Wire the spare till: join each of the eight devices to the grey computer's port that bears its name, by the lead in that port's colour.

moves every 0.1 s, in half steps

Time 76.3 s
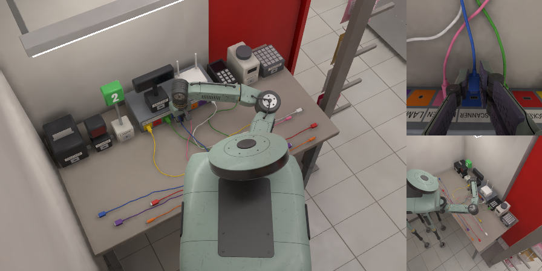C558 R470932544496600508412500452015e562882527

R489500521500498500500
R488500522
R488500522
R486500526
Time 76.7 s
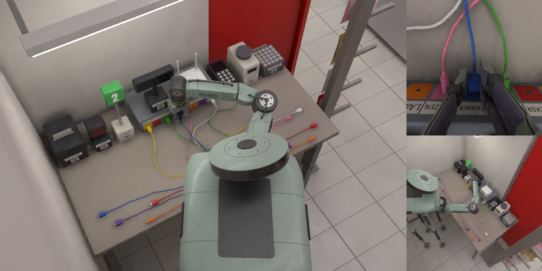C558 R468932547497600506413500451015e559882528

R488502525
R492502515
R498500507
R503500497
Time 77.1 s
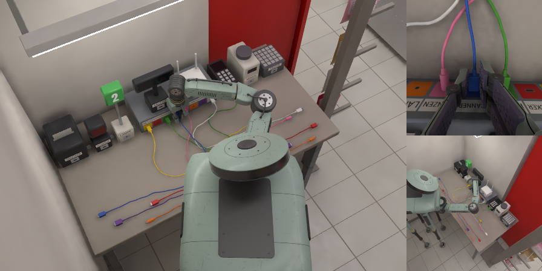C558 R468932548497600506413500451015e558883529

R503500494
hold
hold
R503498497499500499510
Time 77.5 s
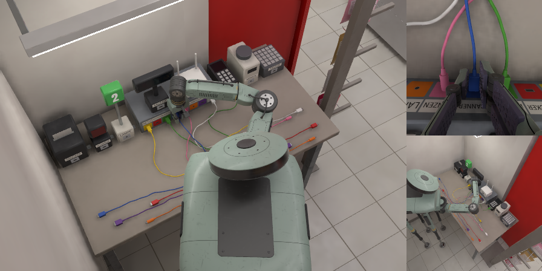C558 R468932548495600508413500451015e559883528

hold
hold
hold
R500498497
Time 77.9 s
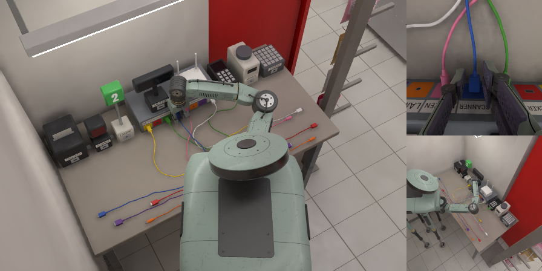C558 R468932547496600507413500451025e559883528

R503480492e503484494
R508458482500502500500e508472488
R521444461500512500500
R535442440500522500505
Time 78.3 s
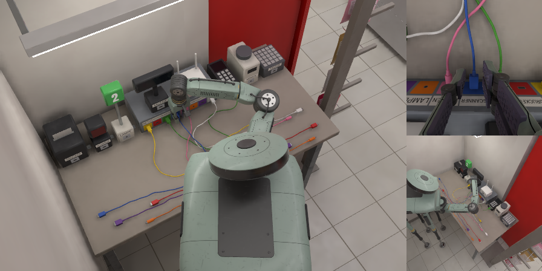C558 R470925543496600508411500454025e561878526

R559456440500532500500
R580472448500538500500e574474450
R600488470500538500500e590486441
R614498487500538500500
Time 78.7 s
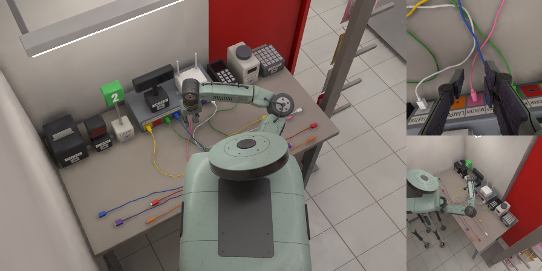C558 R486918533498600510403500476030e575873516

R617504500500536500500
R620506503501534499500
R622504505501534499500e585518418
R622504505501534499500e580518413
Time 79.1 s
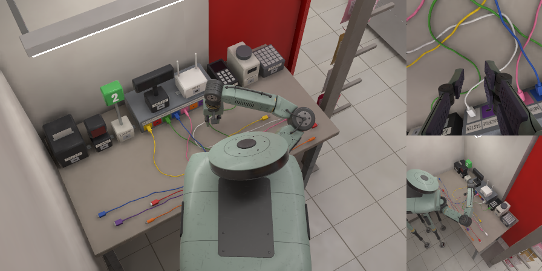C558 R510919533500599511400500501030e595877502

R622504505501534499500e573520411
R616504504501532499500e561524416
R620506506503534497500e553522413
R617506506503534497500e542502404
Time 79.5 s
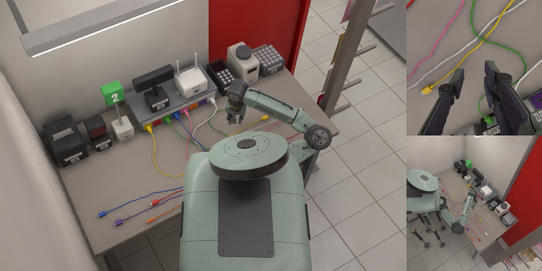C558 R534920534503599512403499524030e608882483

R619506505503534497500e534488395
R616504504501532499500e525492406
R617504506501534499500
R617504506503534497500
